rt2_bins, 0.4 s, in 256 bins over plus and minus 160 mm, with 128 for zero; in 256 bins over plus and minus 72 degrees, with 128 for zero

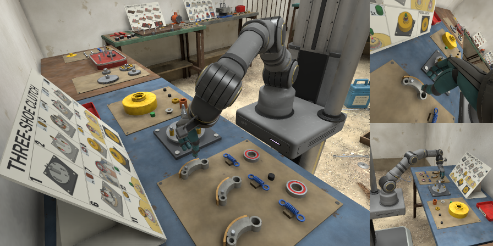R 534 134 63, -1 6 -100, 1 -100 -6, 24, tips 12 21 105, 20 58 105, 6 58 105. Base. Camera 731 495 405, -39 -75 -54, -86 51 -8

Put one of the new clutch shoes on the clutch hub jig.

0 128 129 125 128 128 128 179 128 128 128 128 128 128 128 128 128 128 128 128
